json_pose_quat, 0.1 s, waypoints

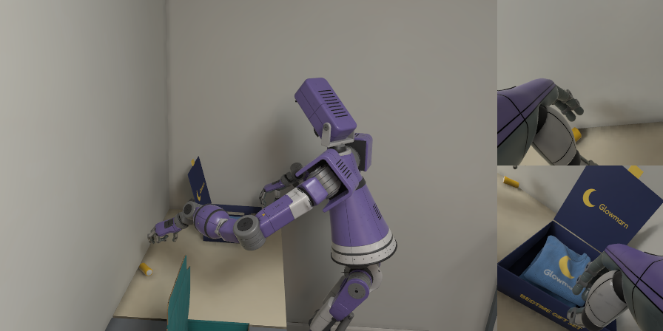R 402 -200 144, 12 5 -99, 93 36 13, 19, tips 15 30 124, 21 64 125, 4 64 125, -13 64 122. L 646 314 132, 32 -29 -90, -77 -63 -6, 71, tips 15 -4 124, 23 -90 125, 6 -89 126, -10 -40 66. Base. Camera -333 1593 1008, 41 -85 -32, -90 -44 4
{"right": {"position": [0.402, -0.200, 0.144], "rotation": [0.033, 0.564, 0.823, 0.055], "gripper": 0.019, "thumb": [0.015, 0.030, 0.124], "index": [0.021, 0.064, 0.125], "middle": [0.004, 0.064, 0.125], "ring": [-0.013, 0.064, 0.122]}, "left": {"position": [0.646, 0.314, 0.132], "rotation": [0.065, 0.879, -0.423, 0.211], "gripper": 0.071, "thumb": [0.015, -0.004, 0.124], "index": [0.023, -0.090, 0.125], "middle": [0.006, -0.089, 0.126], "ring": [-0.010, -0.040, 0.066]}, "base": [0.000, 0.000, 0.000]}

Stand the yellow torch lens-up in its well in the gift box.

{"right": {"position": [0.403, -0.200, 0.144], "rotation": [0.029, 0.564, 0.823, 0.051], "index": [0.021, 0.063, 0.125], "middle": [0.004, 0.063, 0.125], "ring": [-0.012, 0.063, 0.122]}, "left": {"position": [0.643, 0.321, 0.130], "rotation": [0.072, 0.885, -0.399, 0.227], "gripper": 0.065, "thumb": [0.015, -0.008, 0.124], "index": [0.023, -0.089, 0.125], "middle": [0.006, -0.086, 0.126], "ring": [-0.010, -0.040, 0.067]}}
